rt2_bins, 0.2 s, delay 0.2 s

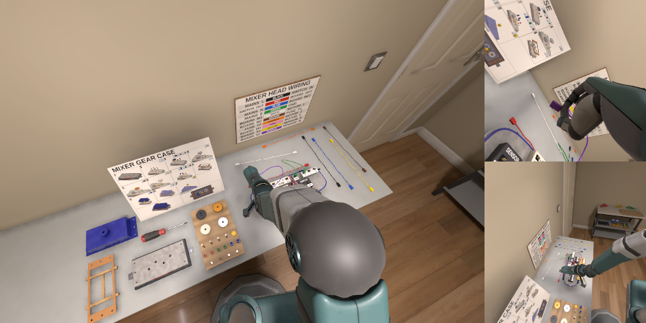R 50 597 215, 25 37 -90, -35 90 27, 0, tips 17 41 107, 19 51 109, 6 45 62. Base. Head 82 58. Camera -50 241 931, 7 52 -85, 99 -14 0

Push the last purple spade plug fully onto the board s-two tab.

0 148 107 127 140 86 143 255 128 128 128 128 128 128 128 128 128 128 128 128 128 128
